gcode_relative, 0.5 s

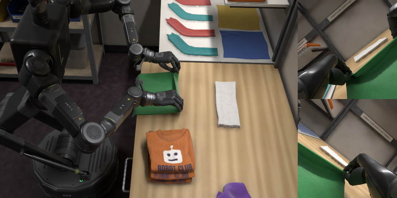R 607 -122 853, 64 6 -76, 76 9 64, 0, tips 17 40 124, 22 53 126, 3 45 123, -13 47 122, -28 49 110. L 594 102 855, 64 -7 -77, -76 9 -64, 0, tips 13 -40 125, 21 -52 126, 2 -53 127, -13 -47 122, -28 -49 109. Base. Camera 511 -1157 2009, -3 68 -74, 100 4 0

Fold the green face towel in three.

T1 G91 G1 X11.8 Y-0.4 Z-9.1 A-0.2 B-1.1 C0.0 S0.0
T2 G91 G1 X11.4 Y-0.3 Z-9.9 A-0.2 B-1.1 C0.0 S0.0
